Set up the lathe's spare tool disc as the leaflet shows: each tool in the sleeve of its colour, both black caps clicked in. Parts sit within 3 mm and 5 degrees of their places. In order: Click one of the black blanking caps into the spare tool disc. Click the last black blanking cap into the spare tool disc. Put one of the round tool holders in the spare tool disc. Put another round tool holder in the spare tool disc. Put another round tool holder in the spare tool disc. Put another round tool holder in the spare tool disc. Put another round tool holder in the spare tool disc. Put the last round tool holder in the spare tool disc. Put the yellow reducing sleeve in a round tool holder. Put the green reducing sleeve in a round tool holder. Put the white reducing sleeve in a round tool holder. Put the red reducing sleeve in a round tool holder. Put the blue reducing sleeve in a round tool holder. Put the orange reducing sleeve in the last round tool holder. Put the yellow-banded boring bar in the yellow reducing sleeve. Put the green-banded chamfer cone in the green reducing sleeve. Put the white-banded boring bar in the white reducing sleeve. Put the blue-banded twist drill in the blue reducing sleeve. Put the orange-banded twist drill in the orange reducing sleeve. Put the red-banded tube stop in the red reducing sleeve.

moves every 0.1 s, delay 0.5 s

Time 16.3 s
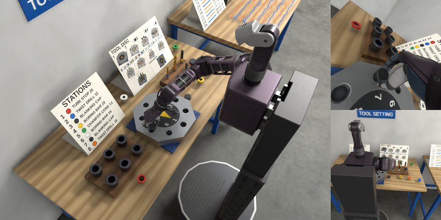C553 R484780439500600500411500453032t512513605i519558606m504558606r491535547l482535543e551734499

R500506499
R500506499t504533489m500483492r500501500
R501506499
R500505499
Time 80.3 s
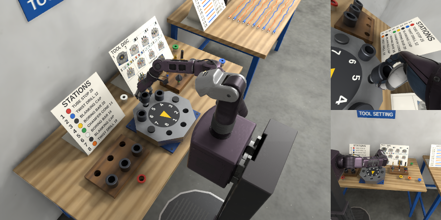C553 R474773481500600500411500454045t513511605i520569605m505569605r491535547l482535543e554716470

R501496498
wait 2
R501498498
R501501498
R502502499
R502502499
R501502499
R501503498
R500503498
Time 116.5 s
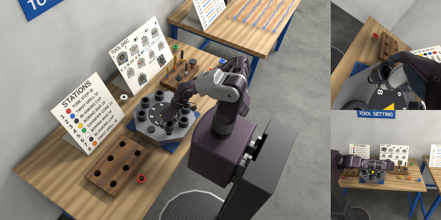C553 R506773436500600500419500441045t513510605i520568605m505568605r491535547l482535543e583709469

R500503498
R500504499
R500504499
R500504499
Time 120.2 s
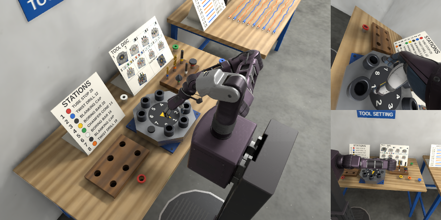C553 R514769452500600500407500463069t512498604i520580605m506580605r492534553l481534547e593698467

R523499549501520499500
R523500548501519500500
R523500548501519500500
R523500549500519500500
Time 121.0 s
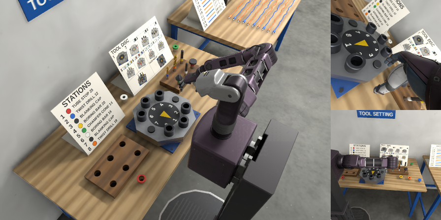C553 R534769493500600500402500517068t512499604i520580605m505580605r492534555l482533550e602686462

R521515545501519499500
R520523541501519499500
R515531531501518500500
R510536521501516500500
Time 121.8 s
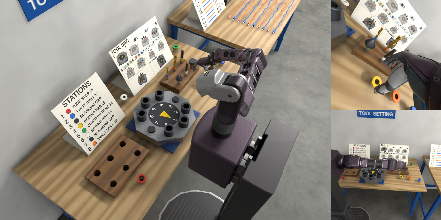C553 R554776532500600500425500566068t512499604i520580605m505580605r492534555l482533550e596696466

hold
R499500499501500500500
hold
hold
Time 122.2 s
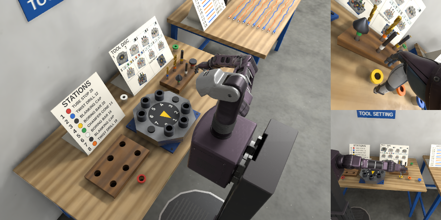C553 R556788536500600500435500576068t512499604i520580605m505580605r492534555l482533550e589706467

hold
hold
hold
R498498498
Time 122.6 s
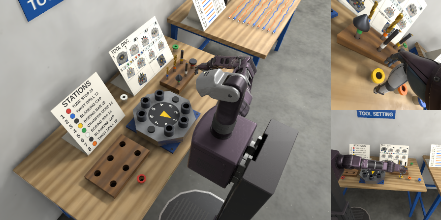C553 R556790536500600500436500577068t512499604i520580605m505580605r492534555l482533550e588708467

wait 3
R499505498
R499511497
R499514498
R499512499
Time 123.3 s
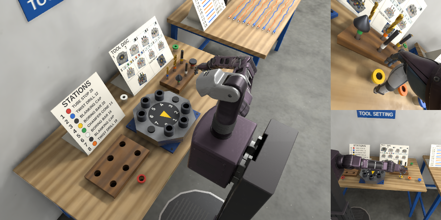C553 R555789536500600500436500576068t512499604i520580605m505580605r492534555l482533550e588707467

R499507499
hold
hold
hold
Rt500512500i500489500m500488500
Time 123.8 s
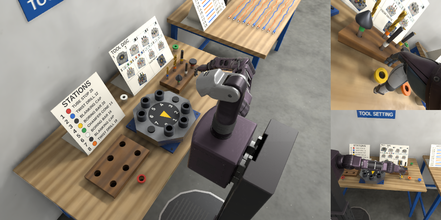C553 R555793536500600500436500576068t512499604i520580605m505580605r492534555l482533550e587711467

hold
Rt500512500i500489500m500488500
Rt500511500i500489500m500488500
Rt500511500i500488500m500488500
Rt500506500i500488500m500490500
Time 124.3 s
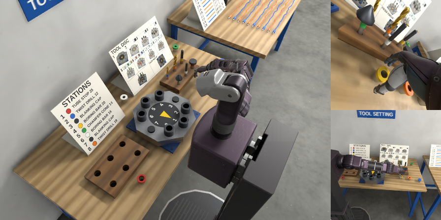C553 R555795536500600500436500576068t512499604i520580605m505580605r492534555l482533550e586713467

Rt501508499i499498499m500497498l500500499
Rt502519496i498495498m500494497r500500498l500500498
Rt503529492i498491497m499490496
Rt502526492m499489496r500500497l501500498
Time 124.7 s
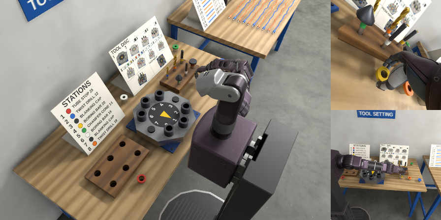C553 R555795536500600500436500576040t512513605i520566606m505565605r492534555l482533550e586713467

R499494498t502528492i499484496m499485495l501501498
R499486498t502527492m500484495r500500498
R500474499r500500498l500500498
R499463499r500500498l500500498
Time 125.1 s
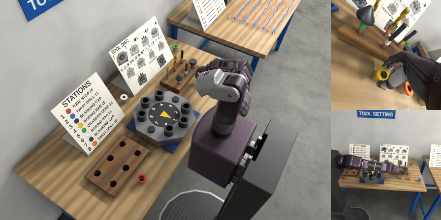C553 R555795536500600500436500576036t512514605i520562606m506562605r492534555l482533549e586713467

R498454498
R496448496500498500500i497486497m500486495r500500498l500500498
R490449492499496500500
R482457487499496500500
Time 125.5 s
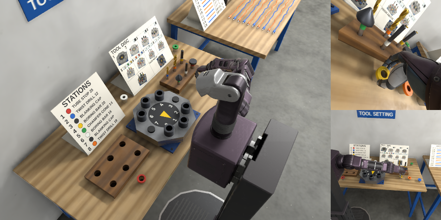C553 R555793536500600500436500576034t513515604i521562605m505562605r492534552l483534547e587711467

R472467481500496500500r500501499l500501499
R465475476500495500500
R459482472500495501500
R455488469500495501500
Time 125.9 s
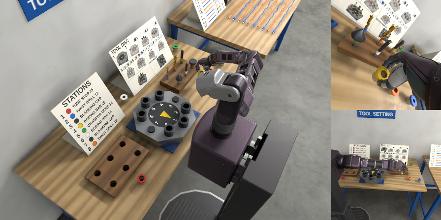C553 R555777535500600501435500576034t513515605i521562605m505562605r492534550l482534545e594698467

R452493467500494500500r500501499l500501500
R451497466499494500500
R450498466499494500500
R451498467500494500500
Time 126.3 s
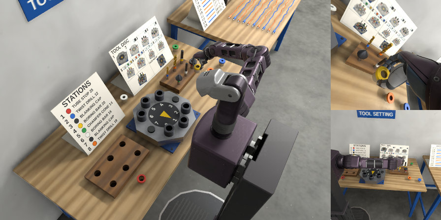C553 R545762529501600500430500572034t513515605i520562606m505562605r492534548l482534543e599691465

R451499466500494501500
R451500466500494501500e473515509
R455503468500494500500
R460507472500495500500
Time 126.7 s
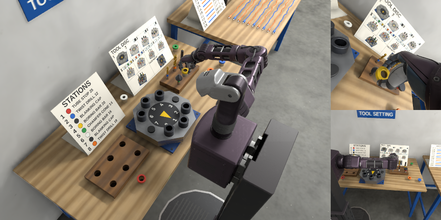C553 R526759516500600500425500566034t513515605i520562606m505562605r492535547l482535543e596693466

R471514479500496500500
R483517487500497500500
R493515494
R499508497
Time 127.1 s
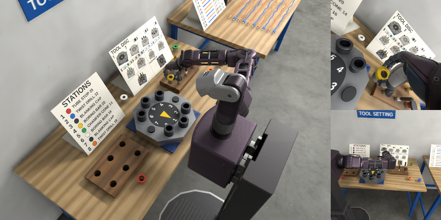C553 R506759503500600500420500560034t513515605i520562606m505562605r492535547l482535543e587699469

R500502499
hold
R500499499
Rt501528491r499501499
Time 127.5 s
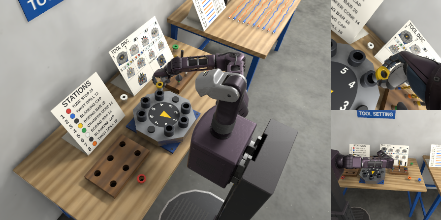C553 R493765495500600500416500555034t513515605i520562606m505562605r492535547l482535543e578705471

hold
hold
hold
hold
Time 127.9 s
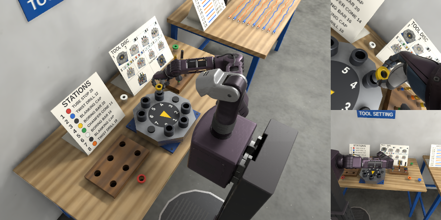C553 R493767494500600500416500554034t513515605i520562606m505562605r492535547l482535543e577707471

R501499499
hold
hold
hold
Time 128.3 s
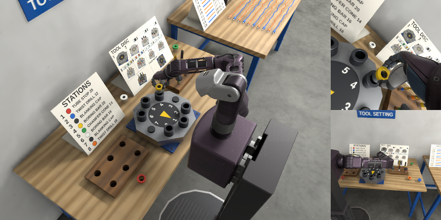C553 R493767494500600500416500554034t511515604i520562606m505562605r491536547l482535543e577707471

R500500498
R500502498
R501504498
R501505499
R500505499
R499505498
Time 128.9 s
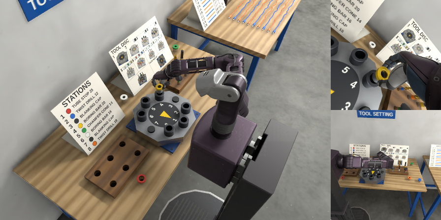C553 R493767494500600500416500554034t511515604i520562606m505562605r491536547l482535543e577707471

R500505498
R500505499t503527492i499486497m499485495
R500505499
R500505499
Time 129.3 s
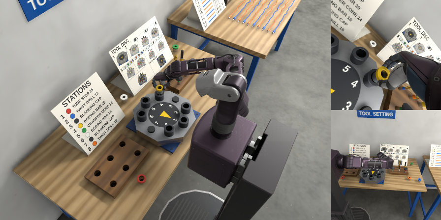C553 R493769494500600500416500554034t511515604i520562606m505562605r491536547l482535543e577707471

R500505499
R500505498
R500504498
R501504499
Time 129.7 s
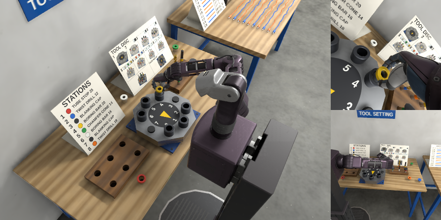C553 R493772494500600500416500554034t511515604i520562606m505562605r491536547l482535543e576708471

R501505499
R500505499
R500505499
R500505499
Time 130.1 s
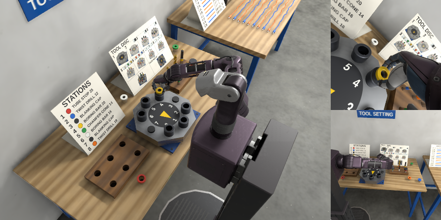C553 R493774494500600500416500554034t512515604i520562606m504562605r491536547l482535543e576709471

R500505499
R501507498
R501508498
R500499499
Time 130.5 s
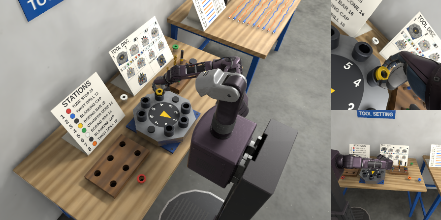C553 R493777494500600500416500554034t512515604i520562606m504562605r491536547l482535543e575710470

R500499499499500499500
hold
hold
R500500499
